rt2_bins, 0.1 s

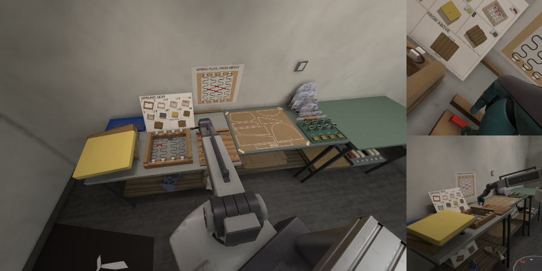R 650 -231 874, 0 0 -100, 92 -40 0, 8, tips 15 29 122, 15 67 123, 6 36 87, -8 31 78, -18 32 70. Base. Camera 20 130 1683, 55 -34 -76, -52 -85 0

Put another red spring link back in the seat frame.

0 129 128 123 128 128 128 233 128 128 128 128 128 128 128 128 128 128 128 128 128 128 128 128 128 128
